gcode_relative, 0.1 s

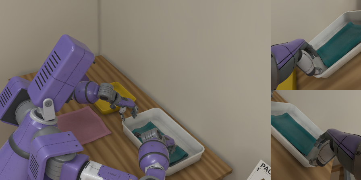R 565 -152 925, 9 2 -100, 96 26 9, 46, tips 15 16 124, 21 77 126, 4 77 126, -13 77 122. L 568 147 925, 10 -1 -100, -98 15 -10, 42, tips 15 -19 124, 21 -76 125, 4 -76 125, -12 -76 122. Base. Camera -189 -965 2022, 48 67 -57, 83 -55 5

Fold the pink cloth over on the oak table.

T1 G91 G1 X-12.1 Y-4.4 Z3.9 A0.0 B0.0 C0.0 S46.2
T2 G91 G1 X-12.7 Y6.8 Z4.2 A0.0 B0.1 C-1.6 S46.0
